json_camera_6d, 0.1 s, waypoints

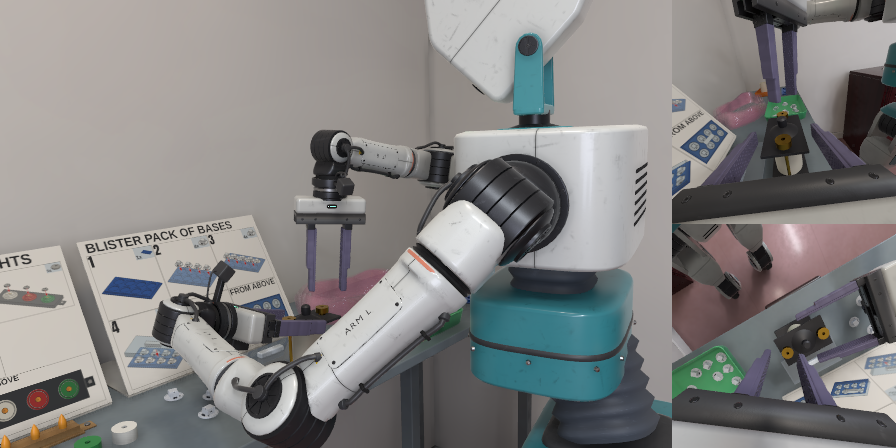R -17 114 1089, -3 99 16, -98 0 -18, 48. L -70 179 1052, 66 12 74, 74 7 -67, 98. Base. Camera 439, -4 -99 -15
{"right": {"position": [-0.017, 0.114, 1.089], "rotation": [0.172, 0.165, -0.971, -0.985, -0.005, -0.175], "gripper": 0.048}, "left": {"position": [-0.070, 0.179, 1.052], "rotation": [0.135, -0.990, 0.044, 0.741, 0.071, -0.667], "gripper": 0.098}, "base": [0.000, 0.000, 0.000]}

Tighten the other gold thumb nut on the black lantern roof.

{"right": {"position": [0.019, 0.091, 1.082], "rotation": [0.494, 0.269, -0.827, -0.839, -0.100, -0.534], "gripper": 0.055}, "left": {"position": [-0.114, 0.160, 1.001], "rotation": [0.137, -0.989, 0.047, 0.741, 0.071, -0.668], "gripper": 0.098}, "base": [0.000, 0.000, 0.000]}
